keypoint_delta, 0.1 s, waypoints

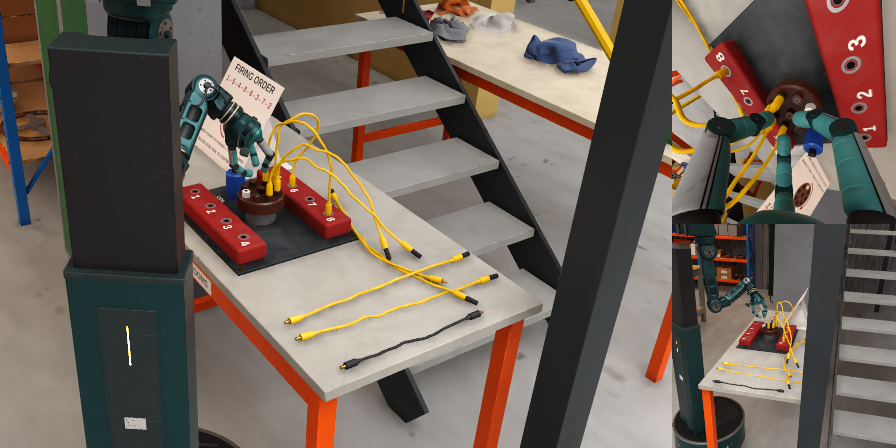R -147 905 1845, 27 93 24, -90 16 40, 26, tips 0 -22 152, 18 10 152, -19 11 152. Base. Camera 1952, 3 50 87, 100 -6 0

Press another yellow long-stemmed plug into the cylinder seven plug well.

R489464489516483531516474551t500499500i502501500m499500500 B500500500
